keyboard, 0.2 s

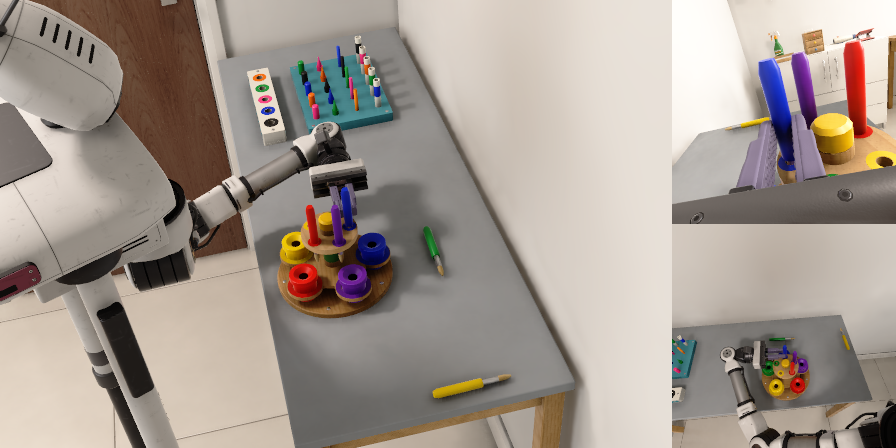R -91 1172 1339, 16 1 -99, -99 0 -16, 15. Base. Camera 1334, -6 67 74, 100 10 0

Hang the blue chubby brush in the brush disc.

> f4 w1 e1 x7
